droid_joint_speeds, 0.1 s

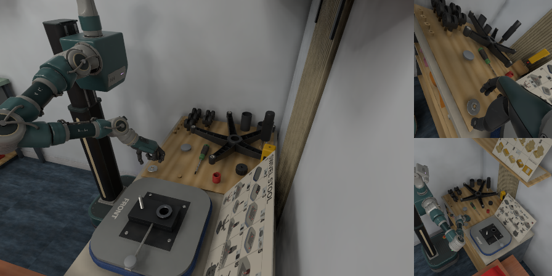R joints 20 79 -64 138 19 -43 50, 327 -172 782, 0 0 -100, 86 50 0, 61, tips 15 9 125, 24 84 126, 7 85 126, -10 40 66, -22 39 59. Torso joints 667. Base. Camera 741 -842 1429, -20 80 -57, 97 25 2

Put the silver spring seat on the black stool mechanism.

[0.02, -0.15, -0.04, -0.14, 0.05, -0.07, -0.11, 0.37, 0.000, 0.000, 0.000, 0.000, 0.000, 0.000, 0.000, 0.000, 0.000, 0.000, 0.000, 0.000, 0.000, 0.000, 0.000, 0.000, 0.000, 0.000, 0.00]
